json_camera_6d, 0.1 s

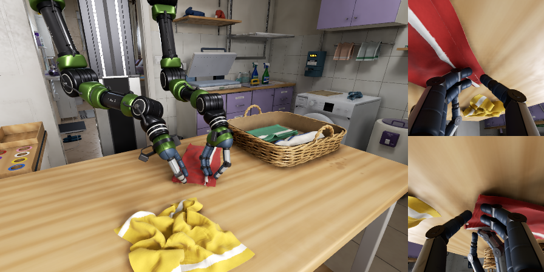R -68 128 666, 41 84 37, -21 -31 93, 14, tips 0 -16 146, 12 17 147, -12 14 146. L 28 120 687, -21 98 0, 79 17 -59, 14, tips 0 16 146, 12 -15 147, -12 -15 146. Base. Camera 1263, 0 -93 -36
{"right": {"position": [-0.068, 0.128, 0.666], "rotation": [-0.889, 0.455, -0.050, -0.210, -0.308, 0.928], "gripper": 0.014, "thumb": [0.000, -0.016, 0.146], "index": [0.012, 0.017, 0.147], "middle": [-0.012, 0.014, 0.146]}, "left": {"position": [0.028, 0.120, 0.687], "rotation": [0.578, 0.124, 0.806, 0.789, 0.169, -0.591], "gripper": 0.014, "thumb": [0.000, 0.016, 0.146], "index": [0.012, -0.015, 0.147], "middle": [-0.012, -0.015, 0.146]}, "base": [0.000, 0.000, 0.000]}

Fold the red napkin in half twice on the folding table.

{"right": {"position": [-0.068, 0.131, 0.668], "rotation": [-0.889, 0.455, -0.050, -0.210, -0.308, 0.928], "gripper": 0.015, "thumb": [0.000, -0.016, 0.146], "index": [0.012, 0.017, 0.147], "middle": [-0.012, 0.015, 0.146]}, "left": {"position": [0.028, 0.119, 0.687], "rotation": [0.578, 0.124, 0.806, 0.789, 0.168, -0.591], "gripper": 0.014, "thumb": [0.000, 0.016, 0.145], "index": [0.012, -0.015, 0.147], "middle": [-0.012, -0.015, 0.147]}, "base": [0.000, 0.000, 0.000]}
